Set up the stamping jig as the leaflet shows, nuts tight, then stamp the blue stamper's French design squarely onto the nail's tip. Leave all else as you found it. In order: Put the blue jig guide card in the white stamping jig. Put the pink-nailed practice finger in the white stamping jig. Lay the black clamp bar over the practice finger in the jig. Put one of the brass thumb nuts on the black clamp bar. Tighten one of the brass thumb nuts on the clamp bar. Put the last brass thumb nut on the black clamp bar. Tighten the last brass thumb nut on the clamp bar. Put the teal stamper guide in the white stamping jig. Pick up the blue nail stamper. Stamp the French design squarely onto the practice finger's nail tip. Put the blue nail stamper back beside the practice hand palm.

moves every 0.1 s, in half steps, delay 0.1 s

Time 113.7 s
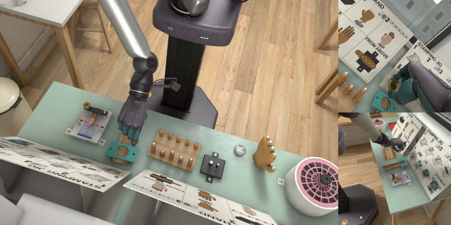C557 R485702359490595471482470406010t515530624i515564625m506545563r490543556l478542551e452596440

R413508610535520488500
R418512614533520485500
R420518617529520485500
R424526609523520487500
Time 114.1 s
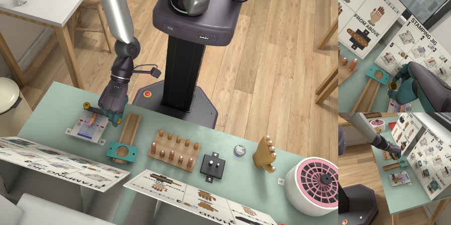C557 R471704378495599491470490405010t515530624i515564625m506545563r490543556l478542551e456583452

R427534595516516492500
R438540573508512494500
R453542549503508498500
R472534526
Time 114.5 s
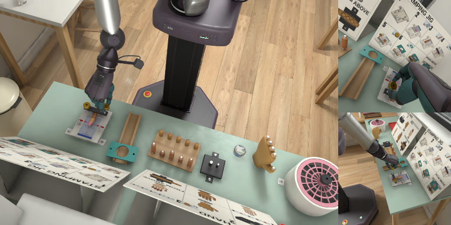C557 R459710393500600499461499408010t515530624i515564625m506545563r490543556l478542551e456582462

R486520512
hold
hold
hold
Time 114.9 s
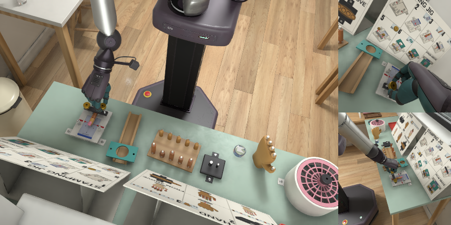C557 R457714395500600499460499408010t515530624i515564625m506545563r490543556l478542551e453586465

hold
hold
hold
R503498501
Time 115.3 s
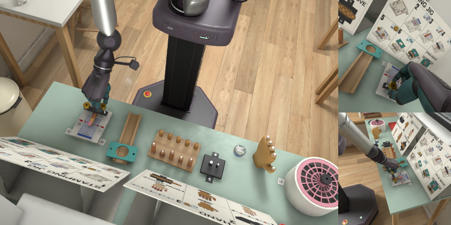C557 R456714395500600499460499408010t515530624i515564625m506545563r490543556l478542551e453586465

hold
hold
R504500499
R507504496
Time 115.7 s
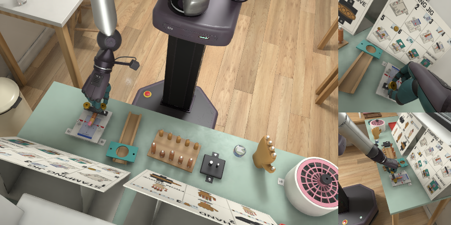C557 R457714395500600499460499408010t515530624i515564625m506545563r490543556l478542551e453586465

R508506494
R509508492501498502500e495510489
R507508493
R505510494
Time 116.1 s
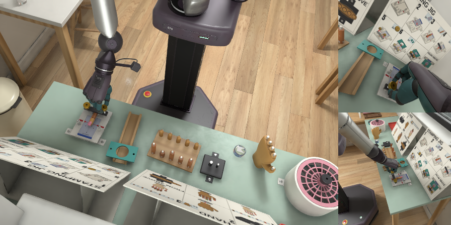C557 R458715394500600500461500408010t515530624i515564625m506545563r490543556l478542551e452587463

R503510498500500500500
R501512502t500511497
R501512502
R499514503
